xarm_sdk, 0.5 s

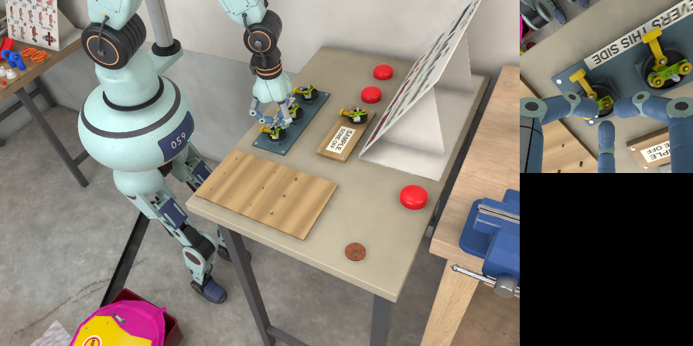R 350 90 47, 0 0 -100, 88 47 0, 19, tips 0 -17 133, 15 9 132, -15 9 132. Base. Camera 820 -603 744, -44 54 -72, 86 49 -16
arm.set_servo_cartesian([350.1, 90.0, 47.2, -180.0, -0.2, 118.3])
arm.set_gripper_position(111)
arm.move_thumb(0.0, -17.4, 132.7)
arm.move_index(15.2, 8.5, 132.2)
arm.move_middle(-14.7, 8.7, 132.5)
base.move(0.0, 0.0, 0.0)

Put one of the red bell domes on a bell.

arm.set_servo_cartesian([350.3, 89.9, 74.1, -180.0, -0.2, 118.3])
arm.set_gripper_position(113)
arm.move_index(15.3, 8.7, 132.1)
arm.move_middle(-14.9, 8.9, 132.6)
